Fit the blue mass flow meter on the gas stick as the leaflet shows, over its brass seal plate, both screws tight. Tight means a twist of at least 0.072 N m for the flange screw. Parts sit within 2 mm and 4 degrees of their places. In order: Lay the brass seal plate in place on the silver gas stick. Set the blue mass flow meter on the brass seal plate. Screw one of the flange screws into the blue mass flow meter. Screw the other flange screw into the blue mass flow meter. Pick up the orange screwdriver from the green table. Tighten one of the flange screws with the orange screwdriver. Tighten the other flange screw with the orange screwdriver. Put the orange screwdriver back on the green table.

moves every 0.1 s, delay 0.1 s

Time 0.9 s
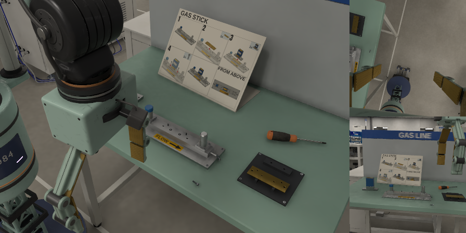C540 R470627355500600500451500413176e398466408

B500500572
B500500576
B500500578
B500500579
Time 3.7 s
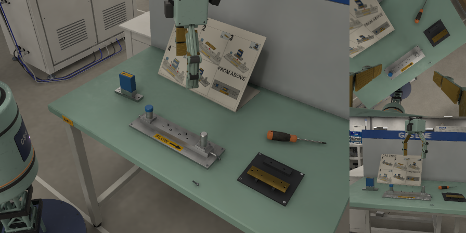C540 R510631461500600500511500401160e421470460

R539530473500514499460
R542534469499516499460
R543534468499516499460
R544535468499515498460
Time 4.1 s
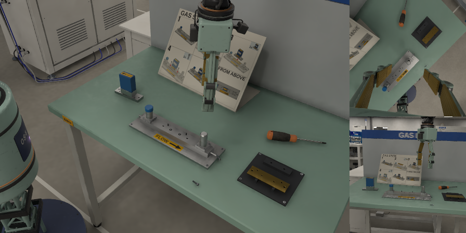C540 R525643450498600500491500400110e436479455

R544535468499516497460
R544535469499516497468
R544534468499516497500
R544534468498516497500
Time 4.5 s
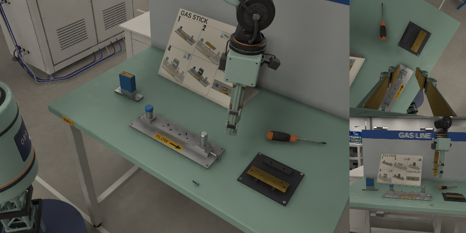C540 R546660435497600501465500406056e459500445

R544535468498516497500
R543535470499515497500
R539532472499514497500
R532528477498512497500
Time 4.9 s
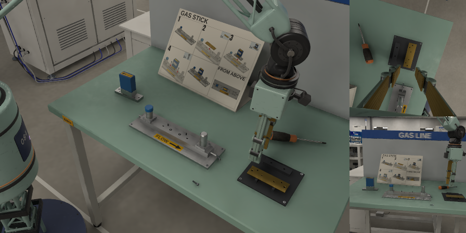C540 R563673423497600501446499416056e470515438

R520522487
R509517495499502497500
R502509498
hold
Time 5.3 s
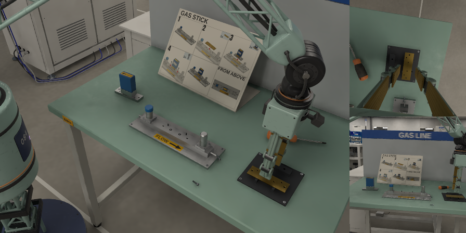C540 R570682417498600501439499421056e478527434

hold
hold
R500506501
R500513501
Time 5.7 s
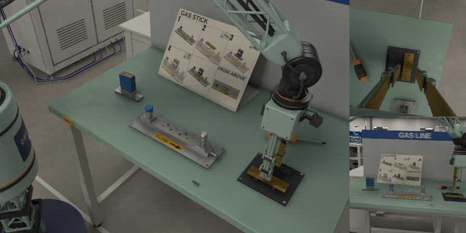C540 R570682417500600500439500421056e477526434

R501519500
R500520500
R500516500500500499500
R500511500
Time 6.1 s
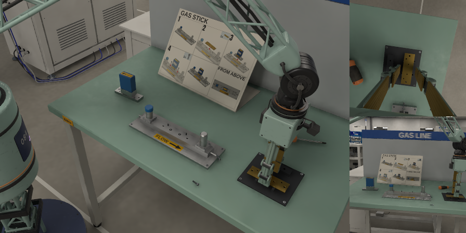C540 R570691418499600500439500420056e480531434

R500505500
hold
hold
hold
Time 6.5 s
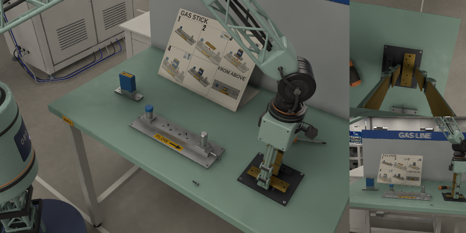C540 R570692418500600500439500420056e481532434

R500500500500500500473
hold
hold
hold
hold
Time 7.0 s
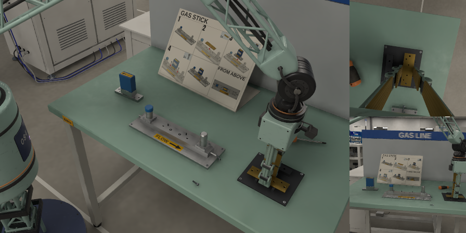C540 R570692418500600500439500420039e481532434

hold
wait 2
R500491500
R499480500
R495465503
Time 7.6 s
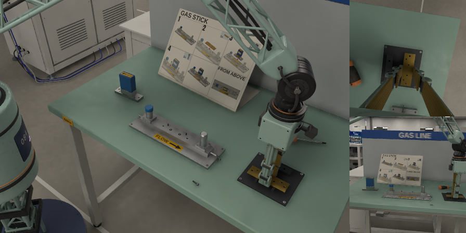C540 R570691418500600500439500420038e480531434

R489457508
R476456518
R464463526
R454478533
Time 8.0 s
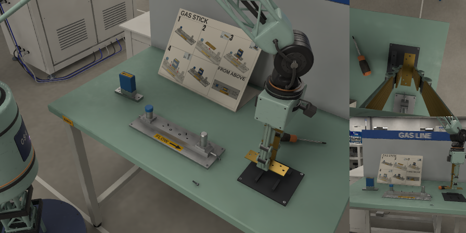C540 R564675421502600500439501421038e472517437

R449491536
R448499537
R447499537
R447499537
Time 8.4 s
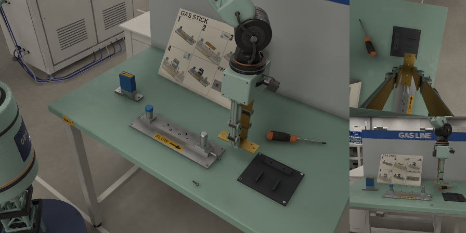C540 R544669437503600499439501421038e459500446

R447500538
R447501538
R447501537
R448506536
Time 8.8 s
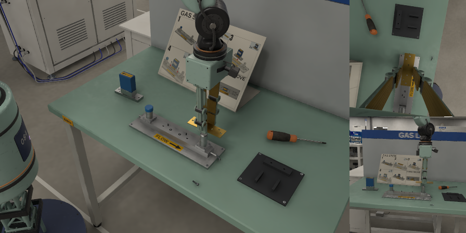C540 R521669453503600499439501421038e449489456

R452513534501500503500
R466526525
R479536515
R491533506
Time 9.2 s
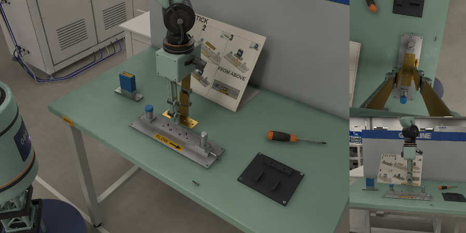C540 R500676468501600499439500421038e447488466

R497521501
R499509500
hold
hold
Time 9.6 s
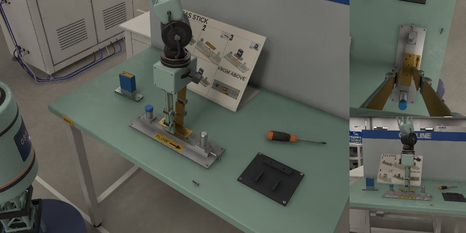C540 R499685468500600500439500421038e452492466

hold
hold
hold
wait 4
R500502500
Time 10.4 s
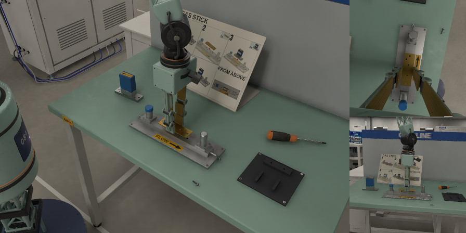C540 R499685469500600500439500421038e451492466

R500504499
R500506499
R500505500
R500505501
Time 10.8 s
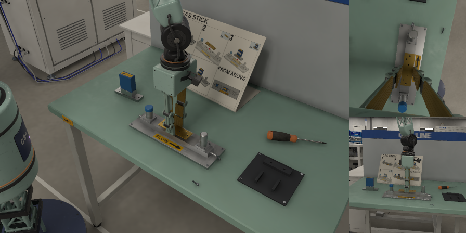C540 R499687468500600500439500421038e453493466

R500505500
R500506500
R500505500
R500504500
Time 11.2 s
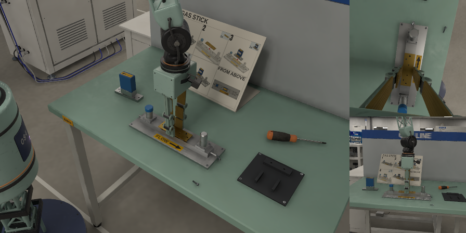C540 R499689469500600500439500421038e454495466

hold
hold
R500501500500500500515
hold
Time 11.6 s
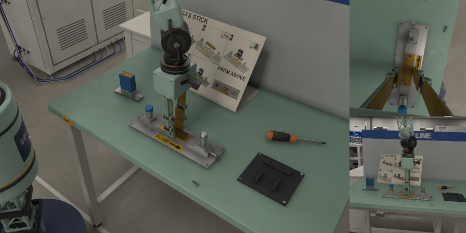C540 R499690468500600500439500421038e455496466

hold
hold
hold
hold
R500490501
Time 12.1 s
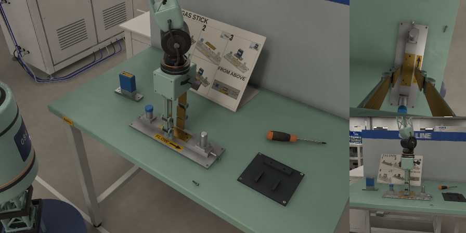C540 R499690468500600500439500421054e455496466

R498480502500497500500
R493475508500485500500
R490477514500471500500
R485482521500464500500
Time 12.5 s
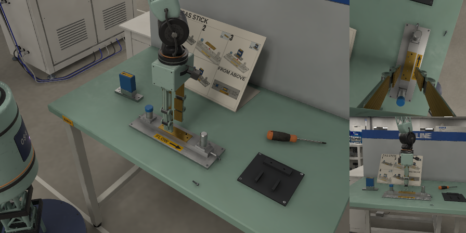C540 R496681472501600500459500409054e447488468

R482487525500462501500
R480492527499461501500
R480493528500461501500
R478493528500462501500
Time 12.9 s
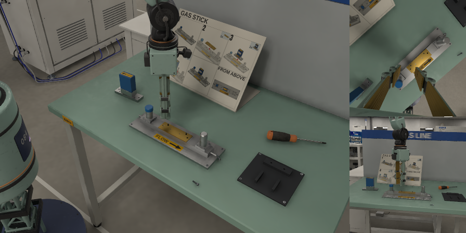C540 R489676482501600499509499400054e442484474

R479493528501462501500
R479493528501461502500
R480494527501461502500
R480494528501462501500
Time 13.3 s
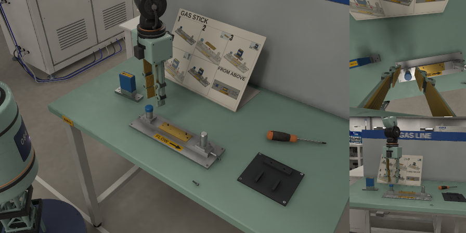C540 R480673494501600499563499423054e435481482

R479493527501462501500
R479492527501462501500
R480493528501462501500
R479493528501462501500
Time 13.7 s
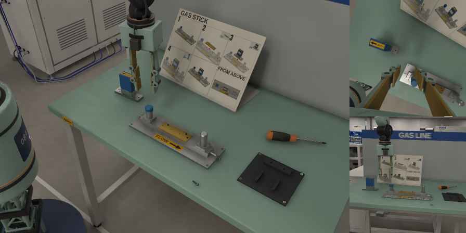C540 R471670506501600499596499471054e428477490

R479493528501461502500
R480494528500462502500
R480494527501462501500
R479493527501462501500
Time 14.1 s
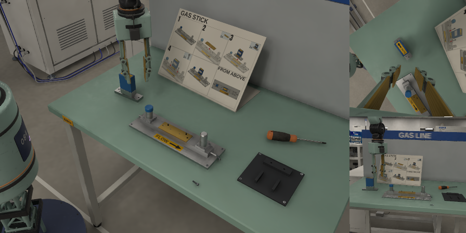C540 R462667518501600498596499529054e421475498

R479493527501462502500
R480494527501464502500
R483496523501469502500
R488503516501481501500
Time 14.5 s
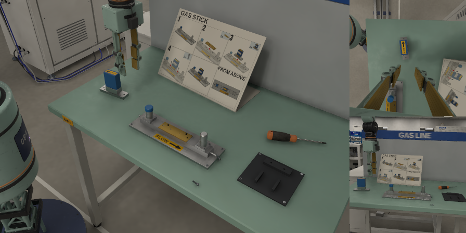C540 R453664531501600498561501579054e411472506

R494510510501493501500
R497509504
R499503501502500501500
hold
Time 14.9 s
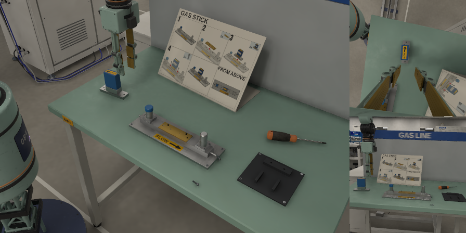C540 R451667534500600499555501583054e413474509

hold
R492502502500500500500
R482504504500499500500
R472508508500497500500
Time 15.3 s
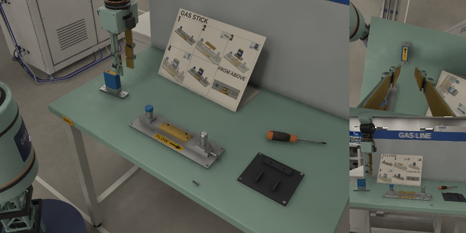C540 R449668534500600500555500583054e412474509

R467513509500497500500
R472521508500497500500
R481526504500497501500
R491524502
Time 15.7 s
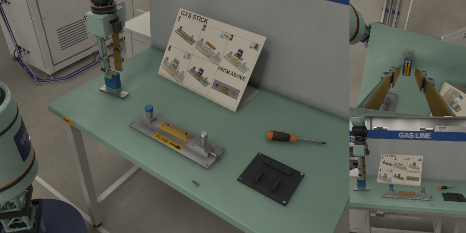C540 R436675538501600499551500586054e410476516

R497517501
R499508499
R500503500501500500500
R500500500
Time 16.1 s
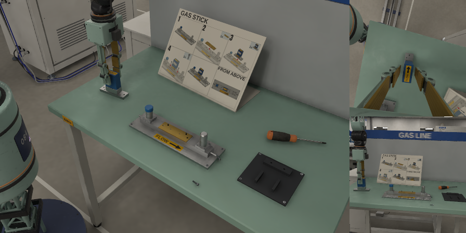C540 R435681538500600499550501586054e415481522

hold
R500500500500500500466
hold
hold
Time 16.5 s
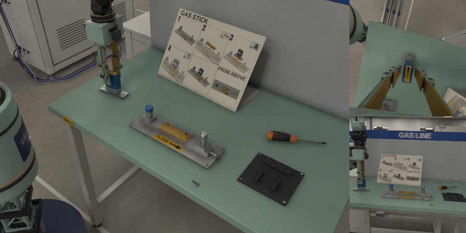C540 R435681538500600500550500586042e416481522

hold
hold
hold
hold
hold
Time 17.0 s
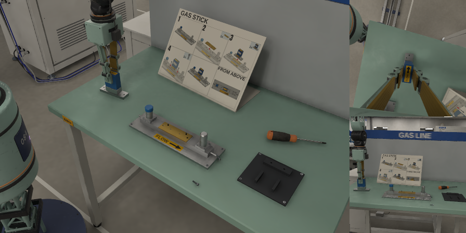C540 R435681538500600500550500586029e416481522

R500491500
R501481499500502500500
R502469497500514500500
R505462496501526500500
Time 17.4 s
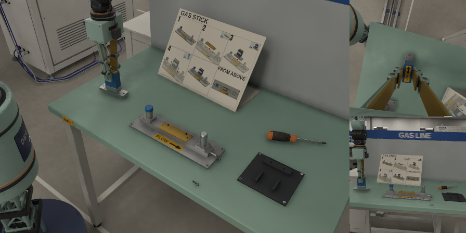C540 R435676537500600499554501584029e411476517

R510457491500532500500
R515459484500535500500
R520469478500536499500
R526478473500537499500
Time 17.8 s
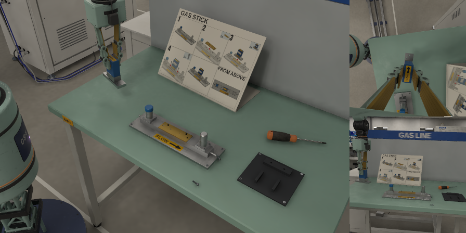C540 R439661534499600500584501554029e403468506

R528485470499537499500
R530491468499537499500
R530496468499536499500
R531498468498536499500
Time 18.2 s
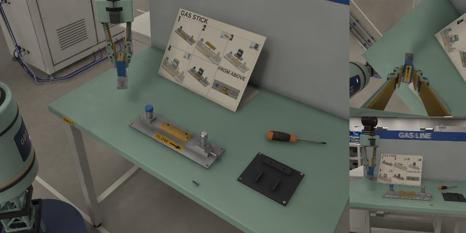C540 R452654519499600502600501494029e406465491

R531499468498537499500
R530499467498537499500
R530498467498536499500
R531498468498536498500
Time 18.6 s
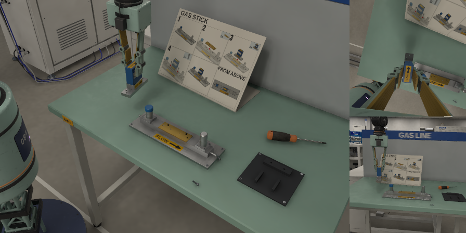C540 R463655507498600501585502447029e411467486

R531498468498537498500
R530498467498537499500
R530498467499536499500
R531499468499536498500
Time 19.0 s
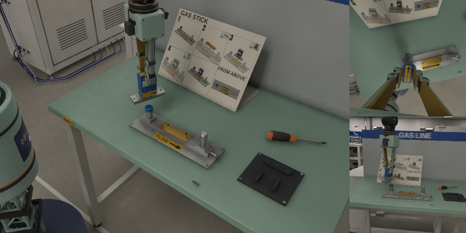C540 R476654493499600501544501410029e418469478

R530499468498537498500
R531499468498537499500
R530503468499536499500
R528510470499536499500
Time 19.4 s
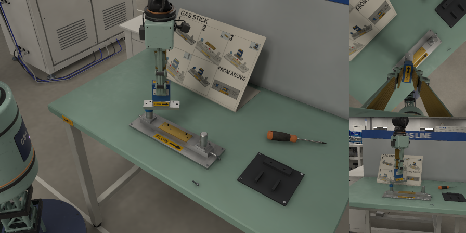C540 R489655479499600501490501401029e425472470

R521520478499533498500
R514527487498529498500
R506524493498517499500
R501517498499506499500
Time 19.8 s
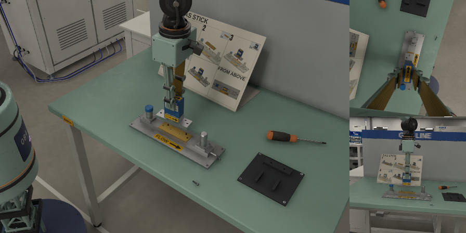C540 R499663469500600501443500418029e436479464

R500507500
hold
hold
hold
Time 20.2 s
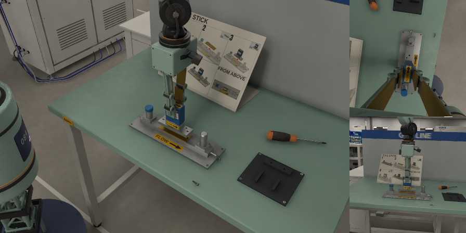C540 R499668468501600500439500421029e439482465

hold
R500500500
R500502500
R500504500
